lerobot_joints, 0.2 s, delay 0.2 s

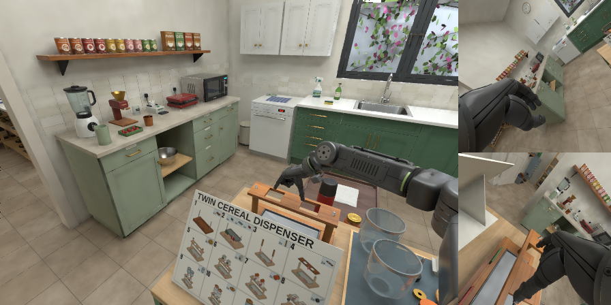R joints 95 77 -103 76 113 -49 -34, 545 -488 222, 1 0 -100, 91 41 1, 60, tips 13 -10 103, 13 88 104, 5 37 66, -9 34 55, -18 33 50. L joints 115 73 -92 96 102 -52 -9, 572 329 455, 36 -11 -93, -79 50 -36, 16, tips 13 -25 105, 20 -53 105, 5 -54 106, -8 -34 55, -18 -33 50. Torso joints 851. Base. Head -28 27. Camera 135 -43 670, 79 -41 -46, -47 -88 0
{"right_j1.pos": 95.2, "right_j2.pos": 76.8, "right_j3.pos": -102.8, "right_j4.pos": 75.7, "right_j5.pos": 112.8, "right_j6.pos": -49.4, "right_j7.pos": -34.0, "right_grip.pos": 75, "right_thumb_x.pos": 12.7, "right_thumb_y.pos": -10.3, "right_thumb_z.pos": 103.3, "right_index_x.pos": 13.3, "right_index_y.pos": 88.3, "right_index_z.pos": 104.1, "right_middle_x.pos": 4.7, "right_middle_y.pos": 36.5, "right_middle_z.pos": 66.0, "right_ring_x.pos": -8.6, "right_ring_y.pos": 33.7, "right_ring_z.pos": 55.2, "right_little_x.pos": -18.3, "right_little_y.pos": 32.6, "right_little_z.pos": 49.7, "left_j1.pos": 115.0, "left_j2.pos": 72.9, "left_j3.pos": -92.5, "left_j4.pos": 96.0, "left_j5.pos": 102.3, "left_j6.pos": -51.9, "left_j7.pos": -8.8, "left_grip.pos": 20, "left_thumb_x.pos": 12.9, "left_thumb_y.pos": -24.7, "left_thumb_z.pos": 104.6, "left_index_x.pos": 19.7, "left_index_y.pos": -53.2, "left_index_z.pos": 105.3, "left_middle_x.pos": 5.3, "left_middle_y.pos": -53.8, "left_middle_z.pos": 105.6, "left_ring_x.pos": -7.9, "left_ring_y.pos": -34.0, "left_ring_z.pos": 55.3, "left_little_x.pos": -17.7, "left_little_y.pos": -33.0, "left_little_z.pos": 50.2, "t1.pos": 850.9, "forward.pos": 0.0, "left.pos": 0.0, "turn_left.pos": 0.0, "pan.pos": -27.8, "tilt.pos": 27.3}

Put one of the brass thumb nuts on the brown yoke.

{"right_j1.pos": 95.2, "right_j2.pos": 77.0, "right_j3.pos": -102.8, "right_j4.pos": 75.7, "right_j5.pos": 113.0, "right_j6.pos": -49.5, "right_j7.pos": -34.3, "right_grip.pos": 75, "right_thumb_x.pos": 12.8, "right_thumb_y.pos": -10.0, "right_thumb_z.pos": 102.7, "right_index_x.pos": 12.9, "right_index_y.pos": 89.5, "right_index_z.pos": 104.2, "right_middle_x.pos": 5.7, "right_middle_y.pos": 36.8, "right_middle_z.pos": 62.6, "right_ring_x.pos": -8.7, "right_ring_y.pos": 33.7, "right_ring_z.pos": 55.1, "right_little_x.pos": -18.0, "right_little_y.pos": 32.5, "right_little_z.pos": 49.6, "left_j1.pos": 115.1, "left_j2.pos": 73.0, "left_j3.pos": -92.5, "left_j4.pos": 96.3, "left_j5.pos": 102.0, "left_j6.pos": -52.0, "left_j7.pos": -8.4, "left_grip.pos": 21, "left_thumb_x.pos": 12.9, "left_thumb_y.pos": -24.5, "left_thumb_z.pos": 104.6, "left_index_x.pos": 20.2, "left_index_y.pos": -52.9, "left_index_z.pos": 105.3, "left_middle_x.pos": 5.2, "left_middle_y.pos": -53.5, "left_middle_z.pos": 105.5, "left_ring_x.pos": -7.9, "left_ring_y.pos": -34.0, "left_ring_z.pos": 55.4, "left_little_x.pos": -17.5, "left_little_y.pos": -33.1, "left_little_z.pos": 50.2, "t1.pos": 850.9, "forward.pos": -2.2, "left.pos": -2.2, "turn_left.pos": -1.6, "pan.pos": -27.8, "tilt.pos": 27.3}
